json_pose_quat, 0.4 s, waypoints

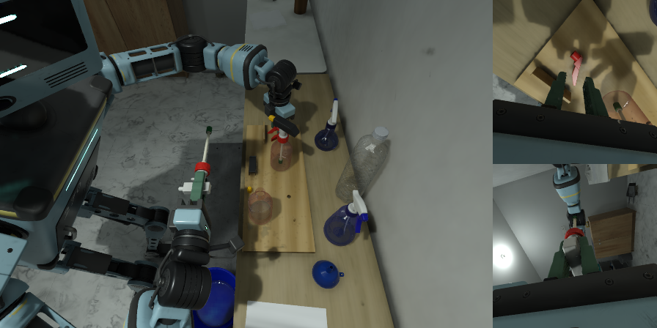R 442 -41 257, 0 100 1, -1 0 -100, 16. L 629 300 64, 0 0 -100, 53 -85 0, 28. Base. Camera 572 -330 720, -6 58 -81, 100 3 -5
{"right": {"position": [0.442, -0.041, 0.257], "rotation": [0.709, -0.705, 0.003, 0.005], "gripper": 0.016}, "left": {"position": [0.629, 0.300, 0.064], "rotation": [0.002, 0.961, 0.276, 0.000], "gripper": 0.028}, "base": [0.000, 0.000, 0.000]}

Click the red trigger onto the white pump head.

{"right": {"gripper": 0.000}, "left": {"position": [0.629, 0.300, 0.024], "rotation": [-0.002, 0.962, 0.271, 0.002]}}
